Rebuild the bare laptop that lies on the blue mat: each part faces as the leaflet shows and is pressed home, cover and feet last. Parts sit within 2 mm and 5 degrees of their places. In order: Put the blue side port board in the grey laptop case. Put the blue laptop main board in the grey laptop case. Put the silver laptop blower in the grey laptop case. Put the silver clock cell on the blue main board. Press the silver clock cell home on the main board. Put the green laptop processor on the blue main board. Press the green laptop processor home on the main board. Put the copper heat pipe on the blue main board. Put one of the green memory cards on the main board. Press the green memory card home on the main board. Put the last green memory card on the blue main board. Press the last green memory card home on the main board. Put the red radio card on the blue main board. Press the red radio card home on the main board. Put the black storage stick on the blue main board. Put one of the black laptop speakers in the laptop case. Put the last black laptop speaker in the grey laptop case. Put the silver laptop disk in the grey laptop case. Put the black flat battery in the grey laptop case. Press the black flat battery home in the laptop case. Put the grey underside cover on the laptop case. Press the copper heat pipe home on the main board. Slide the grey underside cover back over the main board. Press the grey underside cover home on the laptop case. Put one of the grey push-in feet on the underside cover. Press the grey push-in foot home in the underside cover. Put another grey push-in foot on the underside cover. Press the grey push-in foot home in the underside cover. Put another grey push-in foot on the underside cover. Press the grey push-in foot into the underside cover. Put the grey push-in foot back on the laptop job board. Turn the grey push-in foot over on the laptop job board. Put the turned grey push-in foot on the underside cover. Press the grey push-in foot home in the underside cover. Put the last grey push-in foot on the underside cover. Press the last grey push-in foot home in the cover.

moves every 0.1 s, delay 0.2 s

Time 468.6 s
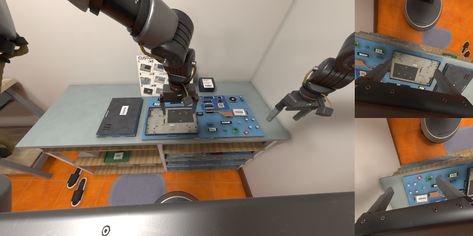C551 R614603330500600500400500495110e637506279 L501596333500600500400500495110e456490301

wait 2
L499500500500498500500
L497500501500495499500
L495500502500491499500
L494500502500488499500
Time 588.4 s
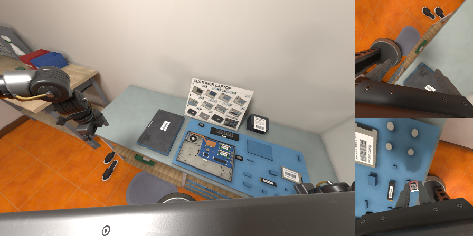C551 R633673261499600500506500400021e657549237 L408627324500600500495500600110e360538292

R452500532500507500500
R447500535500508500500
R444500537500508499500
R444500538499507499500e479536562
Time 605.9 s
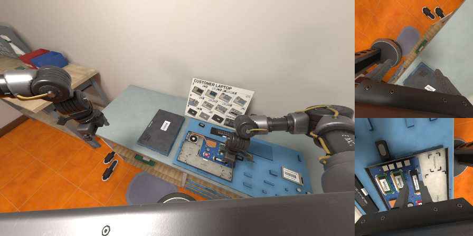C551 R569675313500600500461500408027e623579309 L409627324500600500495500600110e361538293

R531501504500502500500e524489479
R530500505500502500500
R530501505
R529503505500501500503
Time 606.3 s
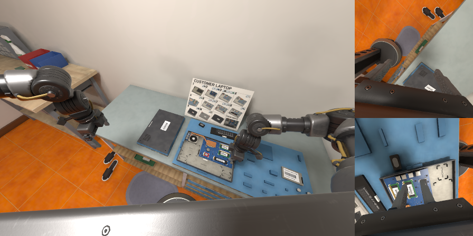C551 R580674314500600500459500409033e631576301 L409627324500600500495500600110e361538293

R525505504500501500500
R521507504
R515510502
R509511501
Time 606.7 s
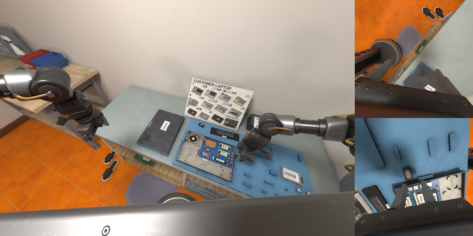C551 R592675316500600500458500409036e637573294 L408627324500600500495500600110e360538292

R503510500
R500508501
R499505500
R499503500
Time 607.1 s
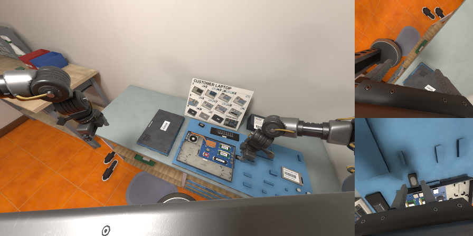C551 R597679317500600500457500410036e639574292 L408627324500600500495500600110e360538292

hold
hold
hold
R499506501
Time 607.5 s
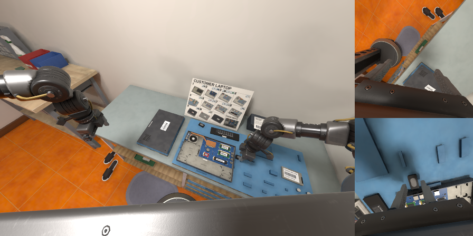C551 R597680317500600500458500409036e639575292 L409627324500600500495500600110e360538292

R499513501500500500496
R499516500
R499513500
R499507500
hold
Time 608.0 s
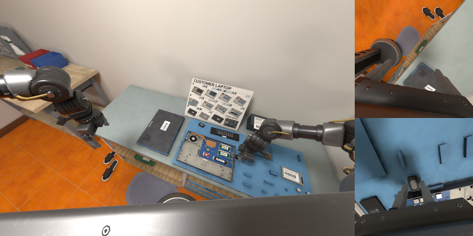C551 R597684317500600500458500409032e638577292 L409627324500600500495500600110e360538292

R499500500
R498500500500500500494
hold
hold
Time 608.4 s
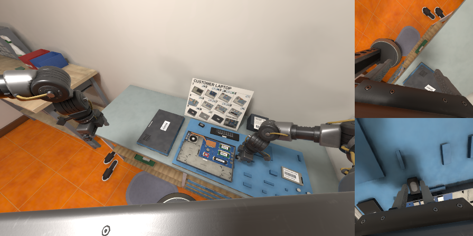C551 R597686317500600500458500409032e637578292 L409627324500600500495500600110e360538292

hold
R499500500500500499490
hold
R499500500500500500500
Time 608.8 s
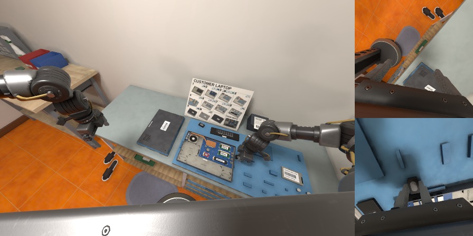C551 R597686317500600500458500409026e637578292 L409627324500600500495500600110e360538292

hold
hold
hold
R499495500
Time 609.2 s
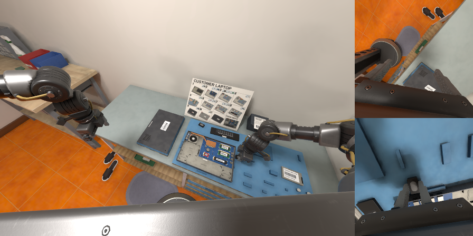C551 R597686317500600500458500409025e637578292 L409627324500600500495500600110e360538292

R499488500
R498478499
R495472496e507482498
R491474492e505485499
R487482489499499499500
